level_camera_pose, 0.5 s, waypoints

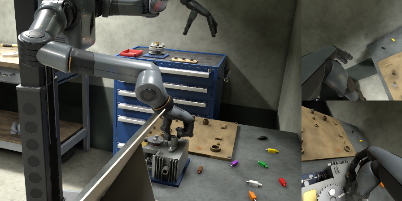R 103 440 934, 4 100 4, 91 -6 41, 0, tips 18 35 107, 25 57 109, 6 44 75, -13 40 66. L 211 160 1392, 0 100 0, -100 0 9, 96, tips 17 13 122, 29 -106 123, 6 -107 125, -18 -107 121. Base. Camera 522, 1 32 95, 100 -4 0
R526610483504600504591494541000t500500500i500500500m500500500r500500500 L553540598500600500400500509096t500500500i500500500m500500500r500500500 B500500500

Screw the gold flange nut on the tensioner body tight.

R525611483506600499599494488000t500503499i500496499m500500495r500500495
